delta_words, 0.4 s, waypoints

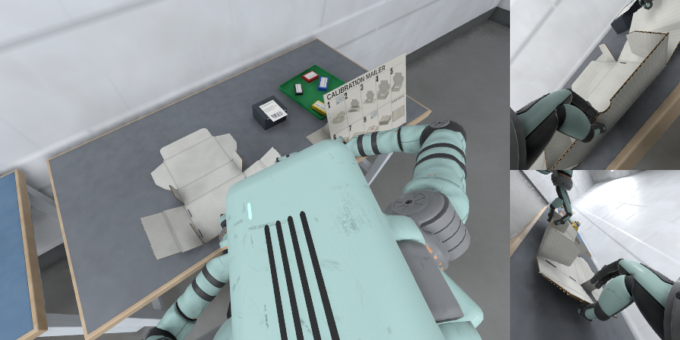R 72 766 498, -51 85 10, -86 -51 -7, 41, tips 13 12 104, 17 65 105, 3 66 105. L -124 789 280, -7 99 13, 46 15 -88, 0, tips 12 -32 103, 16 -42 104, 4 -42 104. Base. Camera 842, -4 84 54, 100 5 0

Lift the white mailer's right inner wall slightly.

R left 54 up 66 near 32 tipaway 1 tipright 8 close 2t500501500i500500500m500500500 L left 1 down 6 away 1 tipaway 0t504476488i500514492m500507496 B500500500
